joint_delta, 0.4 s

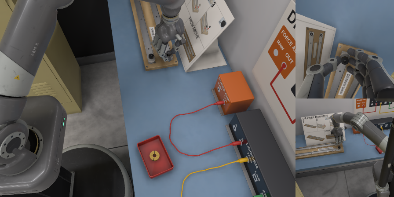R joints -61 53 -31 75 9 69 167, 551 451 60, 1 0 -100, -94 -35 -1, 20, tips 0 -22 176, 30 16 177, 0 22 178, -30 18 177. Torso joints 738. Camera 450 -239 820, -1 52 -86, 100 -6 -5

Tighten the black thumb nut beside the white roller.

R519495532497471499326512t500492499i500509500m500507499r500508500
